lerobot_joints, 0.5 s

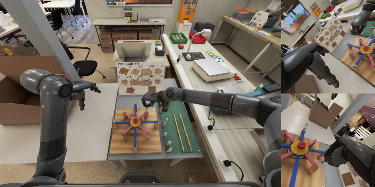R joints 57 58 -84 90 -66 19 134, 536 -40 174, 8 17 -98, 46 87 18, 0, tips 17 40 123, 24 51 123, 6 59 125, -13 42 56. L joints 6 20 3 140 30 -107 2, 460 253 342, -1 1 -100, -94 34 1, 96, tips 17 13 122, 29 -106 123, 6 -107 125, -18 -107 121. Torso joints 747. Base. Head 0 49. Camera 129 0 756, 66 0 -75, 0 -100 0
{"right_j1.pos": 56.6, "right_j2.pos": 57.5, "right_j3.pos": -83.8, "right_j4.pos": 90.1, "right_j5.pos": -66.4, "right_j6.pos": 18.6, "right_j7.pos": 134.1, "right_grip.pos": 0, "right_thumb_x.pos": 16.6, "right_thumb_y.pos": 40.2, "right_thumb_z.pos": 122.9, "right_index_x.pos": 23.9, "right_index_y.pos": 51.0, "right_index_z.pos": 123.2, "right_middle_x.pos": 5.6, "right_middle_y.pos": 59.3, "right_middle_z.pos": 125.0, "right_ring_x.pos": -13.5, "right_ring_y.pos": 42.0, "right_ring_z.pos": 56.5, "left_j1.pos": 6.1, "left_j2.pos": 19.5, "left_j3.pos": 3.5, "left_j4.pos": 140.1, "left_j5.pos": 30.4, "left_j6.pos": -106.6, "left_j7.pos": 2.1, "left_grip.pos": 100, "left_thumb_x.pos": 16.9, "left_thumb_y.pos": 12.6, "left_thumb_z.pos": 122.0, "left_index_x.pos": 29.1, "left_index_y.pos": -106.0, "left_index_z.pos": 123.5, "left_middle_x.pos": 5.6, "left_middle_y.pos": -106.9, "left_middle_z.pos": 124.6, "left_ring_x.pos": -18.0, "left_ring_y.pos": -107.0, "left_ring_z.pos": 121.0, "t1.pos": 746.7, "forward.pos": 0.0, "left.pos": 0.0, "turn_left.pos": 0.0, "pan.pos": -0.1, "tilt.pos": 48.6}

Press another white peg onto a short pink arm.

{"right_j1.pos": 62.4, "right_j2.pos": 37.7, "right_j3.pos": -82.9, "right_j4.pos": 77.6, "right_j5.pos": -65.3, "right_j6.pos": 27.4, "right_j7.pos": 128.9, "right_grip.pos": 0, "right_thumb_x.pos": 22.6, "right_thumb_y.pos": 75.2, "right_thumb_z.pos": 102.8, "right_index_x.pos": 22.9, "right_index_y.pos": 36.0, "right_index_z.pos": 116.2, "right_middle_x.pos": 5.6, "right_middle_y.pos": 36.3, "right_middle_z.pos": 112.0, "right_ring_x.pos": -13.5, "right_ring_y.pos": 43.1, "right_ring_z.pos": 56.3, "left_j1.pos": 6.1, "left_j2.pos": 19.5, "left_j3.pos": 3.4, "left_j4.pos": 140.2, "left_j5.pos": 30.4, "left_j6.pos": -106.6, "left_j7.pos": 2.2, "left_grip.pos": 100, "left_thumb_x.pos": 16.8, "left_thumb_y.pos": 12.6, "left_thumb_z.pos": 122.0, "left_index_x.pos": 29.1, "left_index_y.pos": -106.0, "left_index_z.pos": 123.5, "left_middle_x.pos": 5.6, "left_middle_y.pos": -106.9, "left_middle_z.pos": 124.6, "left_ring_x.pos": -18.0, "left_ring_y.pos": -107.0, "left_ring_z.pos": 121.0, "t1.pos": 746.9, "forward.pos": 0.0, "left.pos": 0.0, "turn_left.pos": 0.0, "pan.pos": -0.1, "tilt.pos": 48.6}
